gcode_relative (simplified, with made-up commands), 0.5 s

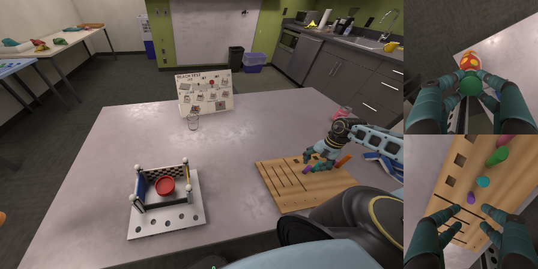R 243 -659 871, 0 0 -100, -97 -26 0, 34, tips 18 -25 131, 19 25 131, -19 25 131, -19 -25 131. L 491 470 1147, 0 0 -100, 74 -67 0, 16, tips 19 16 130, 19 -16 130, -19 -13 130, -19 12 130. Base. Camera 127 -35 1427, 64 -31 -70, -43 -90 0

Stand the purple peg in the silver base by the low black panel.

T1 G91 G1 X-0.5 Y0.4 Z-44.9 A-0.2 B0.2 C-0.5 S29.9
T1 M100 (thumb) 0.0 1.6 -0.2
T1 M100 (index) 0.0 -0.3 0.6
T1 M100 (middle) 0.0 -0.1 0.5
T1 M100 (ring) 0.0 0.3 0.4
T2 G91 G1 X0.0 Y0.0 Z0.0 A0.0 B0.0 C0.0 S0.4
T2 M100 (ring) 0.0 0.0 1.0
